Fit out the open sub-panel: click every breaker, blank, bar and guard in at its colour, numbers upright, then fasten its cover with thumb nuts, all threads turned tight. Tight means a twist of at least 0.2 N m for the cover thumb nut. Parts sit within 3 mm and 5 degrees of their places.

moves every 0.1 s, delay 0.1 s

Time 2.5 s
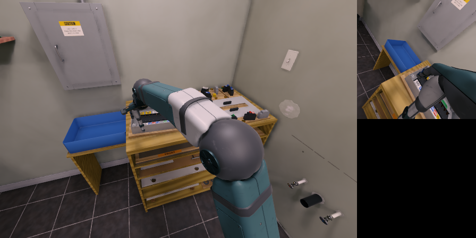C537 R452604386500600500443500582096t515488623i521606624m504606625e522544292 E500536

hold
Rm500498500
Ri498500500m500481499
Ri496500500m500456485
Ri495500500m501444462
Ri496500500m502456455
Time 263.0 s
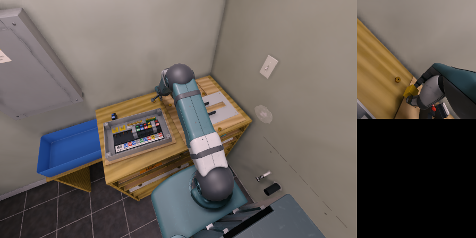C554 R463691439501599516457486589012t515526625i515563626m507544564e500579351 E476554

R493543496
R497531499
R499519499
R500512499
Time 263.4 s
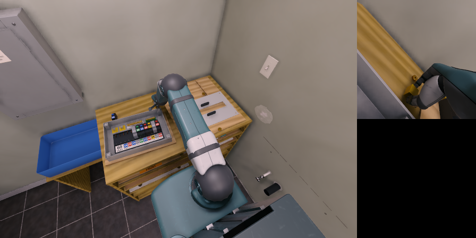C554 R458707436500599515455487588012t516526625i515563626m507544564e495591354 E476554

R500507500
hold
hold
Rt500506499i501495499
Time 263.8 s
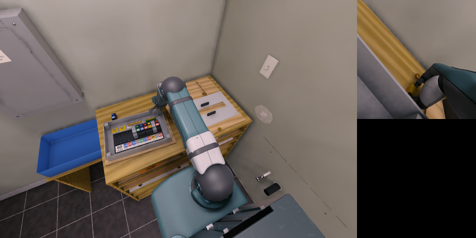C554 R457712436499599515455486588012t515526625i515563626m507544564e495594355 E476554

Rt500502500i500498500
Rt500499500i500501500
Rt500496500i500503500
Rt500494500i500505500
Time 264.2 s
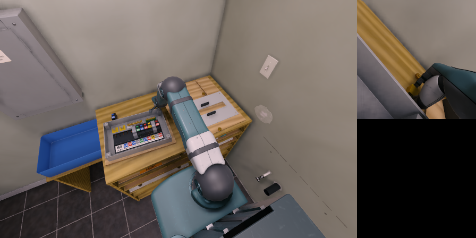C554 R457712436500599515455486588013t515526625i515564626m507544564e495594355 E476554

Rt500490499i500512499m500499504
Rt500495499i500509499m500500504
Rt500499500m500500506
Ri500501500m499500506
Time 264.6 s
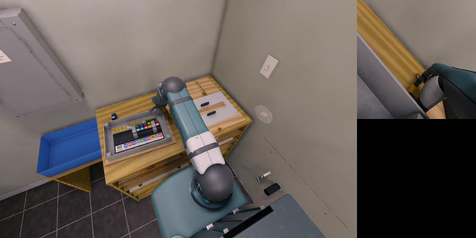C554 R457712436500599515455486588024t515518625i515571626m507543566e495594355 E476554

Rm499500505
Rt500501500m500500504
hold
Rm500500501
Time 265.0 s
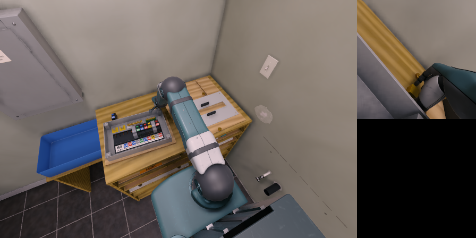C554 R457712436500599515455486588025t515519625i515574625m506543574e495594355 E476554

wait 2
R500495500
R501489501
R506484503496501498500
R510482506492502497500
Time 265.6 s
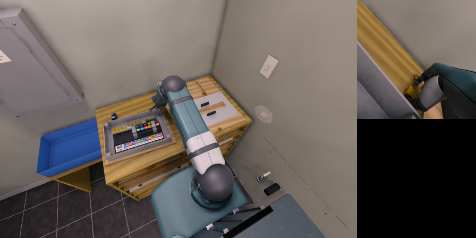C554 R458709436500599515455487588024t515519625i515574625m506543574e495592355 E476554

R511488508491503497500
R511495508492502497500
R507499505495501498500
R503499502
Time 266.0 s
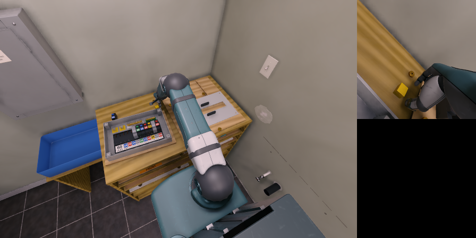C554 R462705439505600503458500591024t515519625i515574625m506543574e498590355 E476554

hold
hold
R496502497500499500500
R491504495500498500500
R488509492500497500500
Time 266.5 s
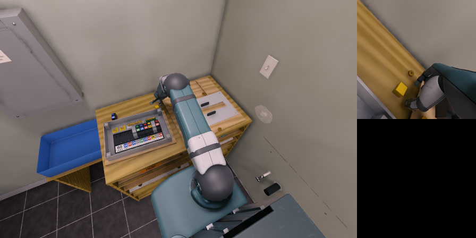C554 R463705439505600502458500591024t515519625i515574625m506543574e498590355 E476554

R488513492500497500500
R492514495500498500500
R496511498
hold
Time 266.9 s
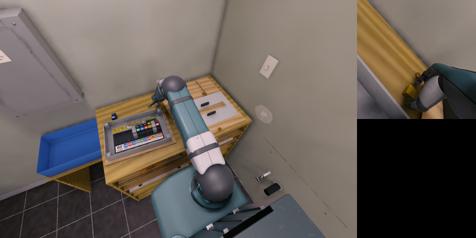C554 R458709436505600502454500589024t515519625i515574625m506543574e495593355 E476554

R500502500
hold
Rt500505500i500495500
hold
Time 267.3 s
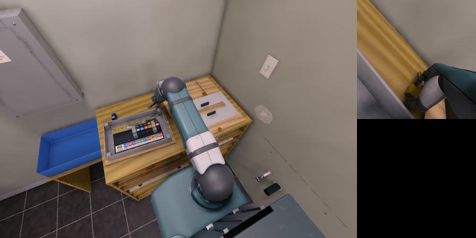C554 R457711436505600503454500589024t515519625i515574625m506543574e495594355 E476554

Rt500505500i500495500
Rt500505500i500495500
Rt500505500i500495500
Rt500505500i500495500
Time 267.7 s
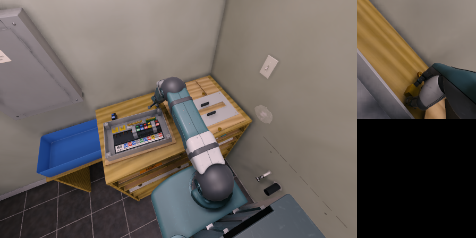C554 R457711436505600503454500589016t515525625i515569625m506543574e495594355 E476554

Rt500505500i500495500
Rt500502499i500498499
Rt500505498i501495498m500500499
Rt500506498i501493498m500500497
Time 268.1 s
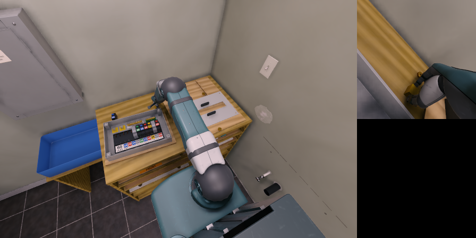C554 R457711436505600503454500589012t515528625i515566626m506543574e495594355 E476554

hold
Rt500506499m500500497
Rm500500497
Rm500500497
hold
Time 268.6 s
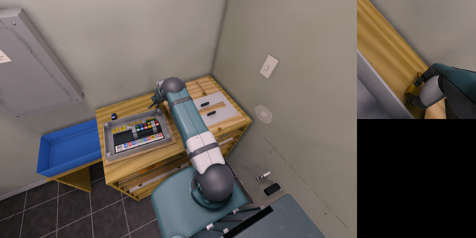C554 R457711436505600503454500589011t515528624i516565625m506543570e495594355 E476554

R500500500499502501500m500500497
R501501500498506504500
R502502501497512508500
R503502501496520513500i500495499m500501498
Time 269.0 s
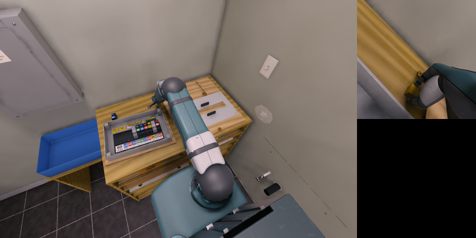C554 R457711436503600501458500591011t515528624i516565625m506544567e495594355 E476554

R504503500495525518500
R504504500496527520500
R504504499498526521500
R505505498500525523500t502506499m500500499
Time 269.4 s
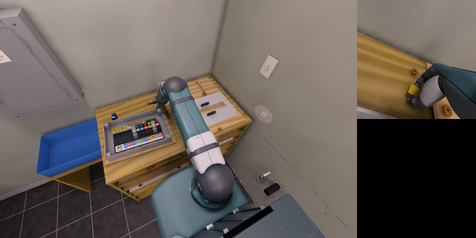C554 R458712436475597499494500600011t514528624i515565625m506544565e497594356 E476554

R505505498502521521500
R504505498502515516500
R502503498501509509500t500503499i500497499
R501499499500504504500t499500500i500499500m500500501
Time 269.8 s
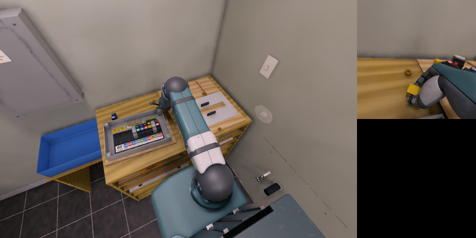C554 R458712436453588510519499598011t516529624i515565625m506544564e498595356 E476554

R500498499t499498500i500502500
Rt499496500i500504500
R500499499506497499500t500496500i500504500
R500500498518494499500m500500501
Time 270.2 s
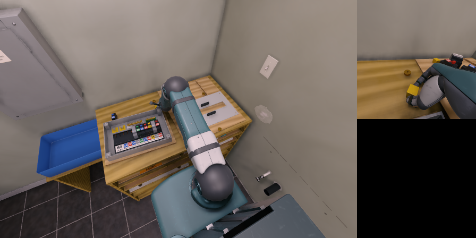C554 R458712436451586511523500597014t515526624i515567625m506544565e498594356 E476554

R500500498520493499500m500499505
R500500498511496499500m500500506
Rm500500506
Rt500499500m500500502
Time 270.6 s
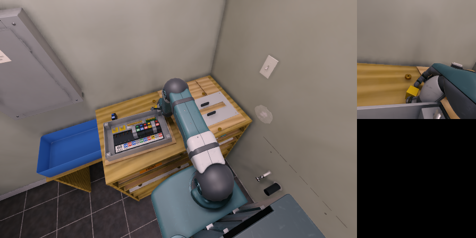C554 R458711436451583525515480597018t515524624i515570625m506544569e497597356 E476554

Rm500500502
hold
Rm500500501
R501500500501501501500t500499500
Rt500505500i500495500m500500502
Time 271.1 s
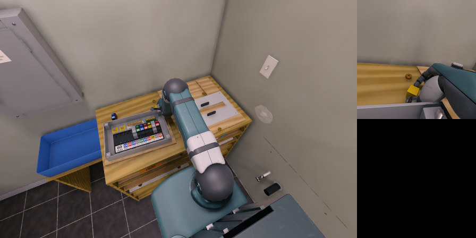C554 R458711435451583525515480597018t515524624i515571625m506544572e497597357 E476554

hold
Rt500505500i500494500
Rt500505500i500494500
Rt500503499i500496499
Rt500506498i501493498m500500497
